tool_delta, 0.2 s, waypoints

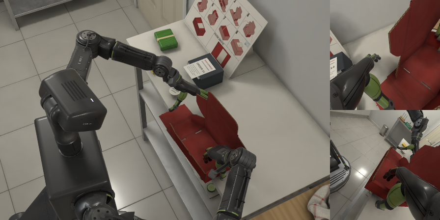R 152 1356 758, -1 100 -1, -52 0 86, 71, tips 15 4 124, 24 89 125, 6 89 125, -10 40 67, -21 39 59. L 77 1362 1025, 3 90 -43, -99 -4 -17, 96, tips 15 36 106, 21 -130 107, 4 -130 109, -13 -131 104, -31 -125 84. Base. Camera 2244, -2 80 60, 100 2 0

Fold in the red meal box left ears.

R500504500500500506499t500500500i500500500m500500500r500500498l500500500 L505498504499499501500t500500501i500500500m500501500r500500500l500500499 B500500500
